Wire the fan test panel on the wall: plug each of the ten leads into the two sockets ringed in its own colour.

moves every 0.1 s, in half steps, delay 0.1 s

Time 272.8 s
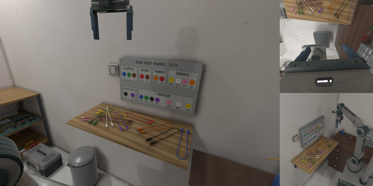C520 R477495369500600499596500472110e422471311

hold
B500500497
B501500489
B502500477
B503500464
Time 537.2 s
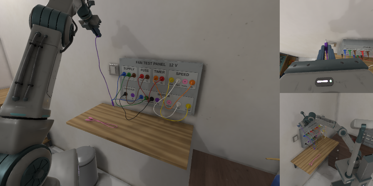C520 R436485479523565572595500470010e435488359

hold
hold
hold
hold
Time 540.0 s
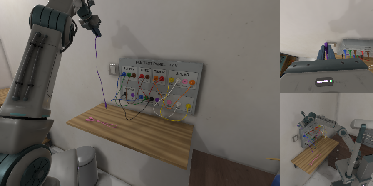C520 R436485479523565572595500470010e435488359

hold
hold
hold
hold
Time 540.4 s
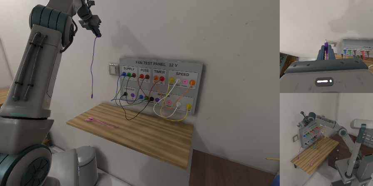C520 R436485479523565572595500470010e435488359

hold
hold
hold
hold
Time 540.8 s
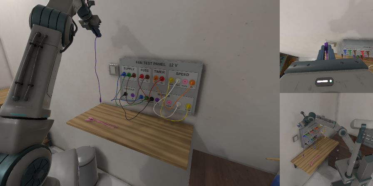C520 R436485479523565572595500470010e435488359

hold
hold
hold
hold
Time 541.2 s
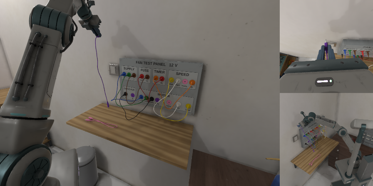C520 R436485479523565572595500470010e435488359

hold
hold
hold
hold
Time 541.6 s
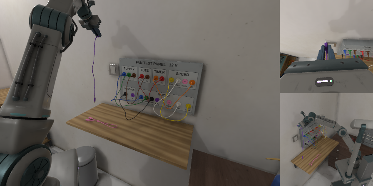C520 R436485479523565572595500470010e435488359

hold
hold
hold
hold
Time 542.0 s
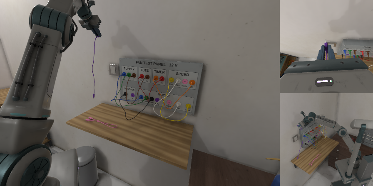C520 R436485479523565572595500470010e435488359

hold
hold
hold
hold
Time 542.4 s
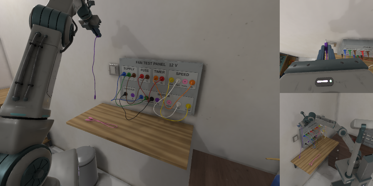C520 R436485479523565572595500470010e435488359

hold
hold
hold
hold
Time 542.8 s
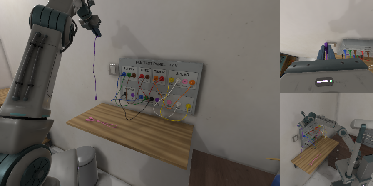C520 R436485479523565572595500470010e435488359

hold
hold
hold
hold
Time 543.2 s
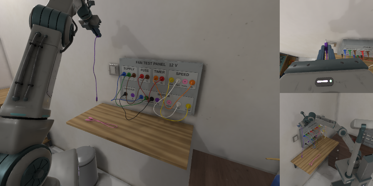C520 R436485479523565572595500470010e435488359

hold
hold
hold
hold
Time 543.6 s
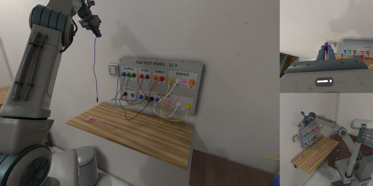C520 R436485479523565572595500470010e435488359

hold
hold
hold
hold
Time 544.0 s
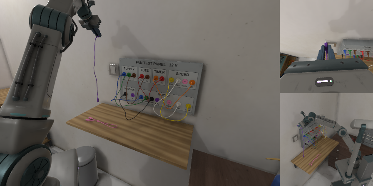C520 R436485479523565572595500470010e435488359

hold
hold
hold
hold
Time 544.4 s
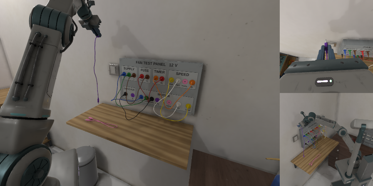C520 R436485479523565572595500470010e435488359

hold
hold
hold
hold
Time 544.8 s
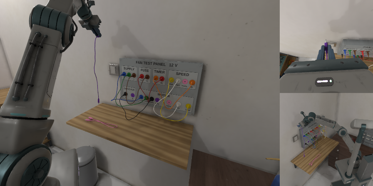C520 R436485479523565572595500470010e435488359

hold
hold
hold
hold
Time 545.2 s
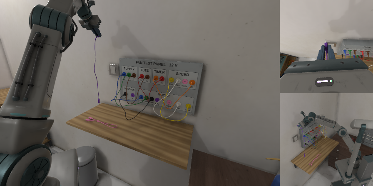C520 R436485479523565572595500470010e435488359

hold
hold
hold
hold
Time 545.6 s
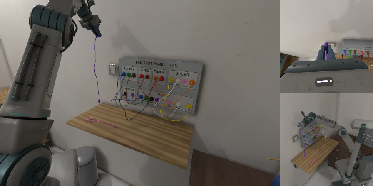C520 R436485479523565572595500470010e435488359

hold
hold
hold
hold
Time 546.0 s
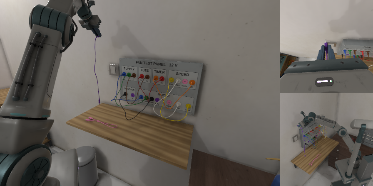C520 R436485479523565572595500470010e435488359

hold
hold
R502500494
R504500489
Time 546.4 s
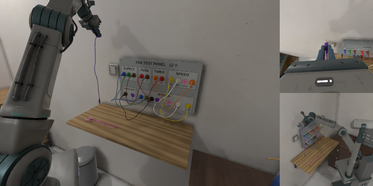C520 R436485479523565572595500470010e435488359

R511500472499500502500
R521504457497502503500
R541508434495504502500e528462427
R561512421493504502500e529458410
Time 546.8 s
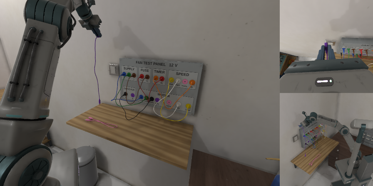C520 R438486474523566572595501469010e438484353

R585514404493504502500
R602518394492504503500
R618520389492506503500
R632522393492506503500
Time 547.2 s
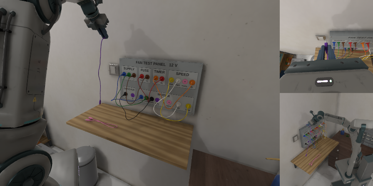C520 R454489455524569568594501467010e441475331

R642524401490506503500
R646526407490504503500
R650526417493504502500
R651524426493506502500
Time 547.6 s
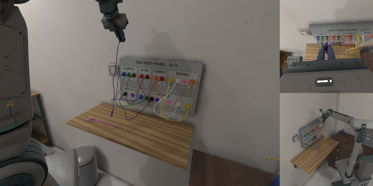C520 R482495433524574563593501463010e438472316

R644522438493506502500
R632520453492506503500
R611516468493506502500
R591514482493504502500
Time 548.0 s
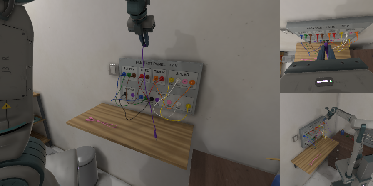C520 R511499420525577559591501460010e445472317

R564512495494504500500
R544514502496504500500
R522514504
R507516503
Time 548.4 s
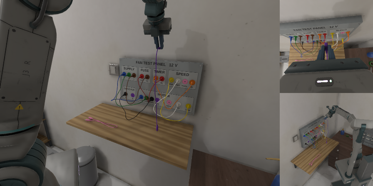C520 R526502417526580554590500457010e455475321

R500516500
R498518499
R500518500
R500518500
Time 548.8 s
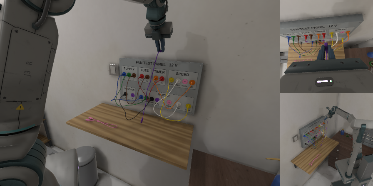C520 R527506418526580554590500457010e455475321

R500518500
R500516500
R500518500
R500518500
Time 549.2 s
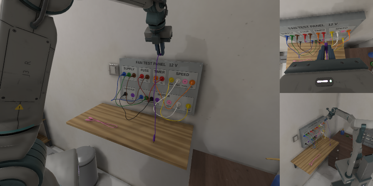C520 R527509418526580554590500457010e455475321

R500520500
R500522500
R498526499
R494532500
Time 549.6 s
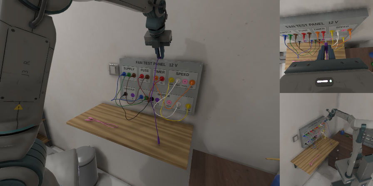C520 R527514418526580554590500457010e454475321

R481542499
R463554501
R441568503
R424582503
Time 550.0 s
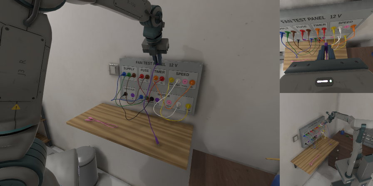C520 R524522418526580554590500457010e452474319

R411594502
R408598500
R405600502
R407600502
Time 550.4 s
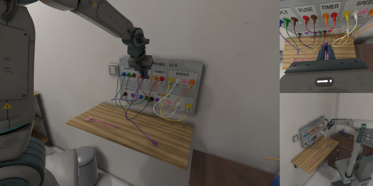C520 R506541419526580554590500457010e444472317

R407602502
R407600502
R413592503
R421582504499500502500
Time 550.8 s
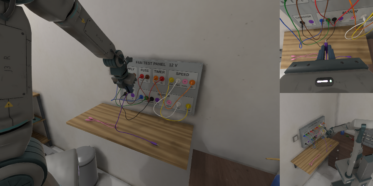C520 R487562419526580554590500457010e441472318

R431572505
R443562508
R453554510
R465548523e487512551
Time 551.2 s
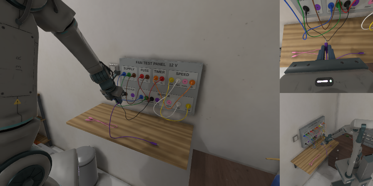C520 R473577420526580554590500457010e440473325

R488540553e502520567
R514528585e523530580
R536514606e548536581
R549502611e566540573
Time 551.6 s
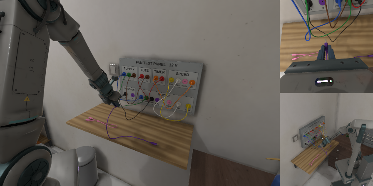C520 R470586431526580554590500457010e440477338

R555496612
R552496604
R541496582
R526496555
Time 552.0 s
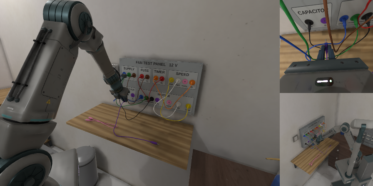C520 R480587453526580554590500457010e454487353

R513496527
R505498508
hold
hold
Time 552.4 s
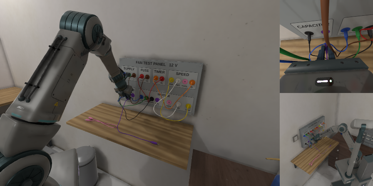C520 R484586461526580554590500457010e458491357

hold
R501496503
R502494505
R506494511
R509494516
